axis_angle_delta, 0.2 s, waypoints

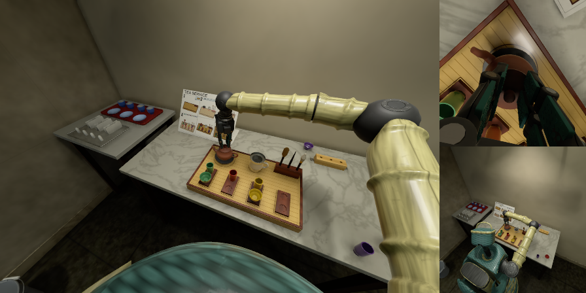R 683 231 148, 0 0 -100, 57 -82 0, 26. Base. Camera 128 31 654, 69 28 -67, 38 -93 0

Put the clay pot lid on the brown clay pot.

position: 0.0 0.0 0.0; rotation: -0.41 0.50 -0.76 0.7; gripper: 3.0
base: 0.0 0.0 0.0
